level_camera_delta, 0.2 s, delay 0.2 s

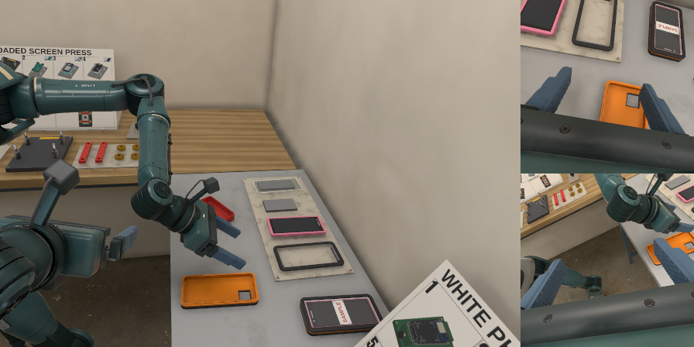R -210 342 398, -1 48 88, 100 8 -2, 110. L -8 542 601, 77 62 13, 16 0 -99, 85. Camera 625, 4 51 86, 100 -8 0

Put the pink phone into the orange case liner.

R500500500 L554498586501499499500
